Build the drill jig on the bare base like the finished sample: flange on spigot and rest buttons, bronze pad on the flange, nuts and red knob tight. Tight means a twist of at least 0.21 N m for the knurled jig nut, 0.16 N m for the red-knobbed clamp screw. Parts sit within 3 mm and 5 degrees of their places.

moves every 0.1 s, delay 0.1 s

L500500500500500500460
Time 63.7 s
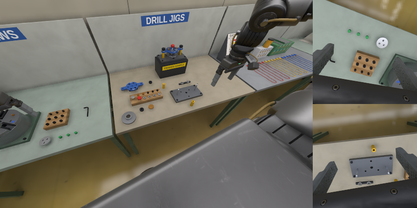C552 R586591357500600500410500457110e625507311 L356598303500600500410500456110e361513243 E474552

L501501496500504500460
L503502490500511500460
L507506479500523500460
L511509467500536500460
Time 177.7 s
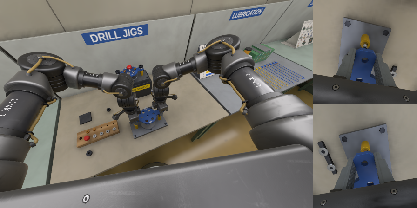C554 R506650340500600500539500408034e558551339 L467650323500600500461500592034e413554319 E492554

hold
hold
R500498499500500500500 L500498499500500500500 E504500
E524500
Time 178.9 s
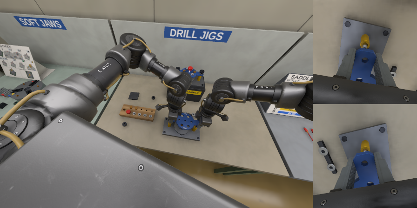C554 R567650317500600500479500402034e610551287 L525650326500600500520500598034e478554353 E527554

hold
hold
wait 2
R501501500 L501500500
R501503501 L501502501
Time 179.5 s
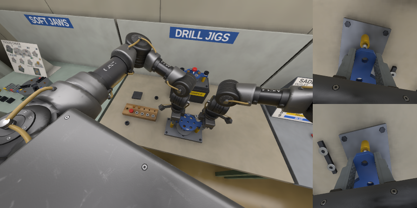C554 R569650316500600500477500403034e611551284 L528650325500600500523500597034e481554353 E528554

R501507501 L501507501
R500510500501500500500 L500510500
R499510500 L499509499
R499506500 L499506499
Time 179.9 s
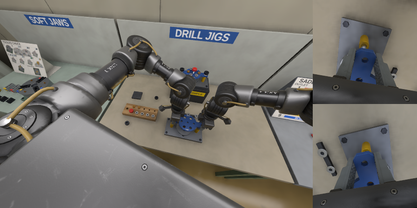C554 R569654316500600500477500403034e611553284 L528653326499600500523500597034e482556353 E528554

R500502500
L500500499500500499500
L500498499
hold
hold
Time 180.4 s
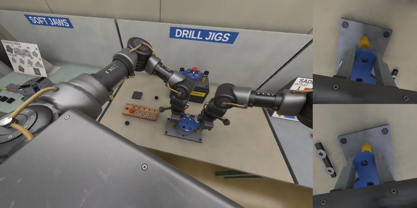C554 R569655316500600500477500403034e611555285 L528655326500600500522500597034e482558353 E528554

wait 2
R499499499 L499499499
R497500498 L497501498
R496502498 L496502498
R496502498 L497503498
R498503498 L498504499
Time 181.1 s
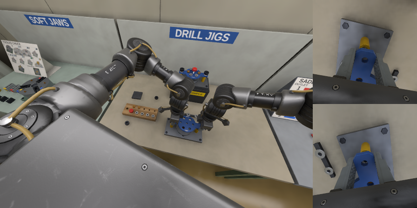C554 R569656316500600500477500403034e610555285 L527656326500600500522500597034e481559353 E528554

R499503499 L499505499
R499504499 L500505499
R499504499 L500505500499500500500
R499504499 L500505500
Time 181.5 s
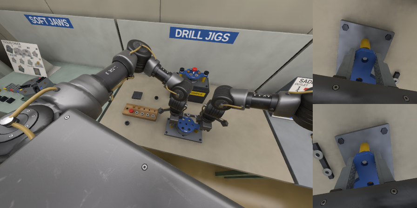C554 R568658316501600500477500403034e610557285 L527658325500600500523500597034e481561353 E528554

R499503500 L499505500
R499503500 L499505499
R499503500 L499505499
R499504499 L499505499
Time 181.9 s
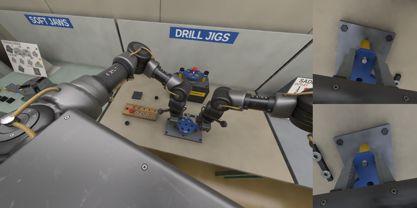C554 R568660316501600500477500403034e609558285 L527660325501600500523500597034e480562353 E528554

R499504499 L499505499
R499503499
R499502499
hold
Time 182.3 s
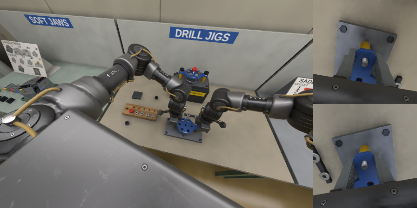C554 R568662316500600500477500403034e609560285 L527662325501600500523500597034e480564353 E528554

L500499499500500500500
hold
hold
hold
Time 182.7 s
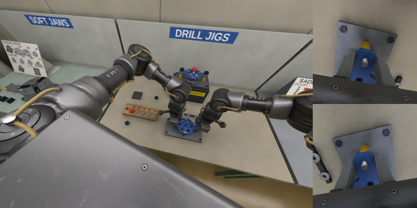C554 R568662316501600500477500403034e609560285 L527662325501600500523500597034e480564353 E528554

R500499500500500500500
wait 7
R500500500500500500510 L500500500500500500510
R500500499500500500508 L500500500500500500508
L499500500
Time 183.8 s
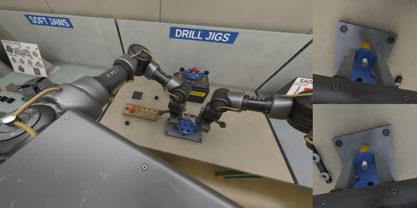C554 R568662316501600500477500403035e609560285 L527662325501600500522500597037e480564353 E528554

hold
R500498500 L499499500
R499493500500501501500 L500493500500500501500
R500485499 L500485500
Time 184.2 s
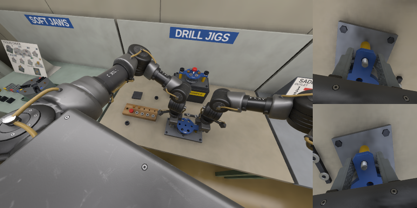C554 R568662316501600500477500403042e609560285 L527662326501600500522500597042e480564353 E528554

R505473496 L503472501
R512464490 L507465505500500501500
R526465480 L521467515
R538472470 L535479524
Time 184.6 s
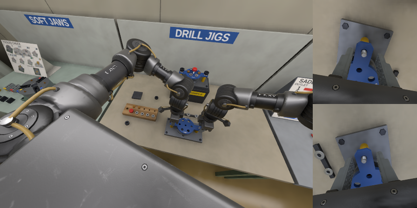C554 R570653314500600500477500403042e613554283 L528654326500600500522500597042e481558353 E528554

R547478465e544478462 L545495531
R549481464e543478458 L549506534
R549482464 L549512535
R548482463 L547514534
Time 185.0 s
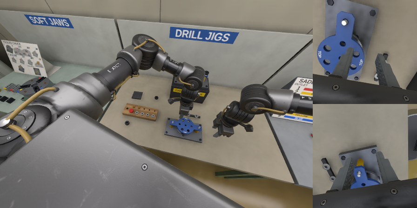C554 R585644302500600501477500403042e628546270 L542650337499600499522501597042e489555350 E528554

R548481463 L542520530
R547483463 L535526525
R545489466 L525532518
R538498471e520496457 L514534511
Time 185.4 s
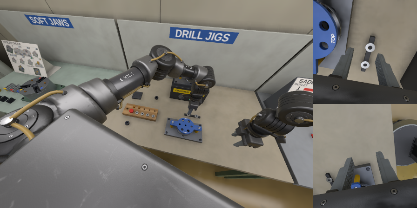C554 R604637289499600500477500403042e643541250 L559657348499600499522502597042e505561339 E528554

R524507482 L505530505
R510511492 L501522502
R502509499 L500512501
L499505501
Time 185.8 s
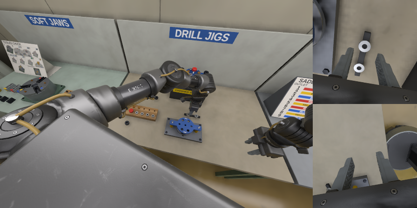C554 R614638281499600500477500403042e648541239 L562667351499600499522501597042e512570331 E528554

hold
R499500499
hold
L500502500
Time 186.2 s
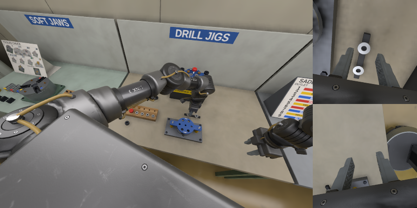C554 R615639281500600500477500403042e648542239 L563668351499600499522501597042e512571330 E528554

L499506500
L499511498
L499515498501501499500
L500516498
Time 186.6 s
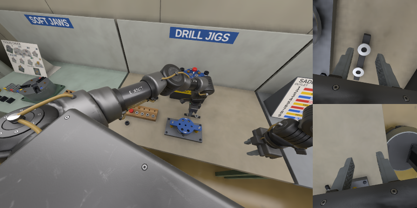C554 R614639280500600500477500403042e648542239 L562670351499600499522501597042e512573329 E528554

L499513499
L500508499
L500503501
L500501500
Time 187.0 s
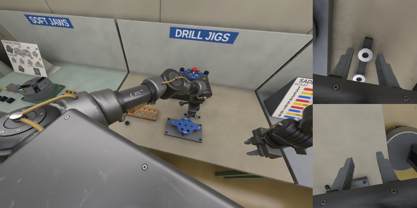C554 R614639280500600500477500403042e648542239 L562675350500600500523500597042e512576328 E528554

L499500500500500500460
L499500500500500500460
L500500500500500500460
L500500500500500500465
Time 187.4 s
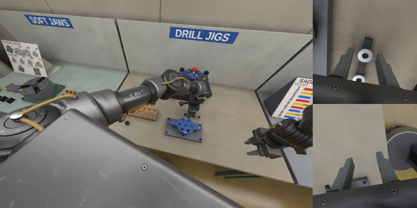C554 R614639280500600500477500403042e648542239 L562676351500600500523500597035e512577328 E528554

hold
hold
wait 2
L500494500
L499486500
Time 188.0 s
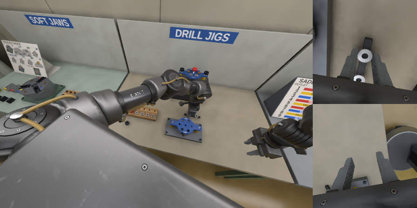C554 R614639280500600500477500403042e648542239 L562676351500600500523500597027e513577328 E528554

L498471498e491473519
L494460496e486464525
L486453490499499500500e476460532
L476454484e468462534
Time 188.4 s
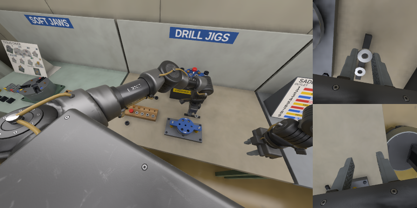C554 R614640280499600500477500403042e648542239 L562667350500600501523499597027e509569334 E528554

L466461476
L459468471
L454477467
L453482467
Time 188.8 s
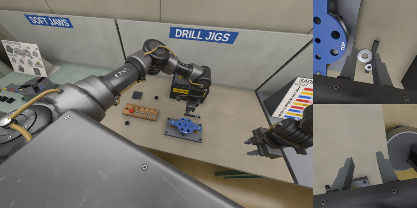C554 R614639280500600500477500403042e648541239 L551652342501600501522499597027e495556346 E528554

L453486466
L455490468e475487512
L465504474e487491507
L476518483e496502502
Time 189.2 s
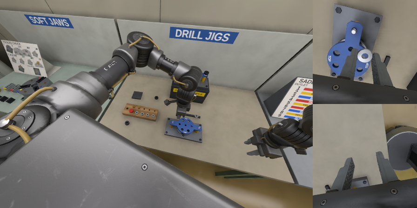C554 R614639280500600500477500403042e648542239 L534646330501600501523499597027e483552353 E528554

L488525491
L495520497
L499512500
hold
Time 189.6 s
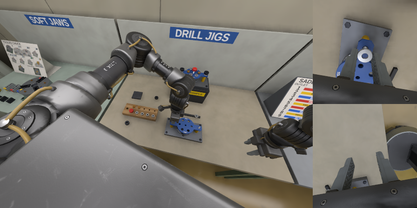C554 R614639280500600500477500403042e648541239 L527652325500600500523500597027e481554353 E528554

hold
hold
hold
hold
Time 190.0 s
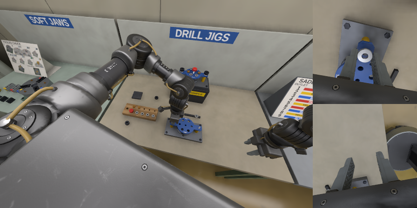C554 R614639280500600500477500403042e648541239 L527654325500600500523500597027e481556353 E528554

hold
L499501500
L499503501500499501500
L499505501
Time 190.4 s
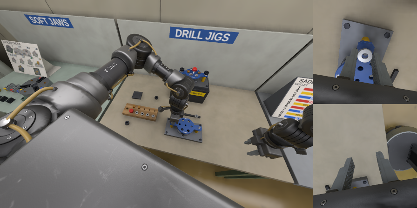C554 R614639280500600500477500403042e648542239 L527654325500600500523500597027e481556353 E528554

L500505501
L500505500
L500505500
L500506500
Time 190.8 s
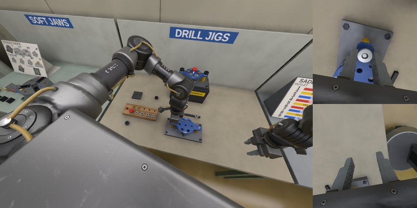C554 R614639280500600500477500403042e648542239 L527656326499600500522500598027e482557353 E528554

L500506500
L500505500
L500504500
L500503500
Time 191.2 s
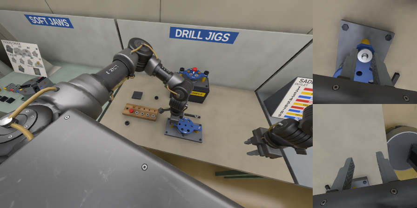C554 R614639280500600500477500403042e648541239 L527658326499600500522500598027e482559353 E528554

hold
hold
L499501500500500500510
hold
hold
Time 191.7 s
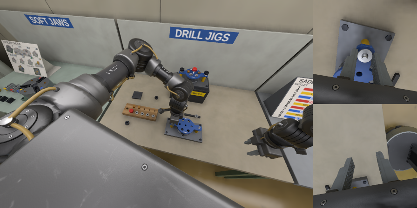C554 R614639280500600500477500403042e648541239 L527658326500600500522500598027e482559353 E528554

hold
R499500502 L500496500
R496502507 L500490499500500499500
R491505516 L495481502
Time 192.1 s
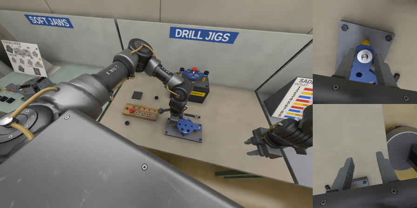C554 R614639281500600500477500403042e648542239 L527658326499600500522500598037e482559353 E528554

R484508527 L487472507
R479510537 L475469514
R474513543 L462474521e459474513
R473514547 L453480525
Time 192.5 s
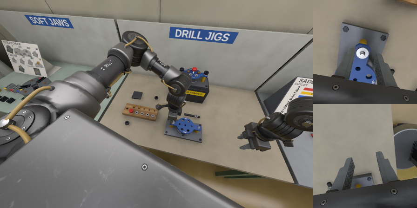C554 R609642290499600500477500403042e643544249 L523649328501600500522500598037e476552356 E528554

R472514548 L450483527
R472515548 L449483527
R473515548e464510542 L449483527
R473514548e462512540 L450483526
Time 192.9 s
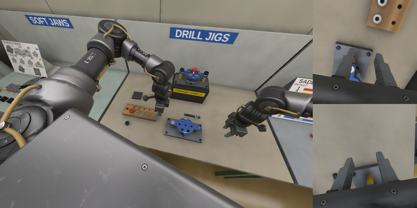C554 R599648307500600499477499403042e632549266 L505642338501600500522500598037e455546360 E528554

R473513548e459512537 L450483526
R472514547e456514536 L452488525
R473515547e453515533 L457495523
R473515548 L467504517
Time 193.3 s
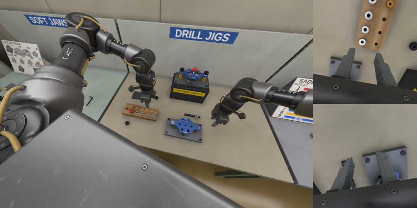C554 R589653325499600499477499403042e617553281 L486636348501600500522500598037e432541359 E528554

R474516547 L482511510
R478519541 L493511504
R485525528 L500507500
R492526516
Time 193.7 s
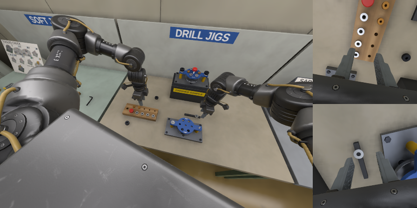C554 R579659343499600499477499403042e597561292 L477639352500600500522500598037e423543357 E528554

R497522506
R500514502
R501507499
L500500500
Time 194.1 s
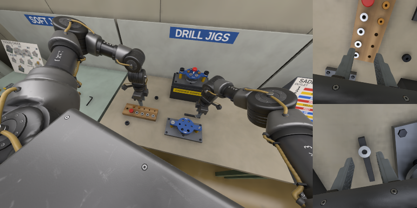C554 R577668347499600500477500403042e587568294 L477639352500600500522500598037e423543358 E528554

hold
R500500500
hold
R500504500
R500508500
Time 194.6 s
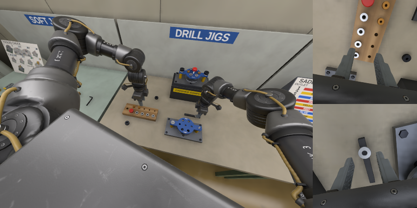C554 R577668347500600500477500403042e587569294 L477639352500600500522500598037e423543358 E528554

R500513500
R500516501
R500515500
R500512500
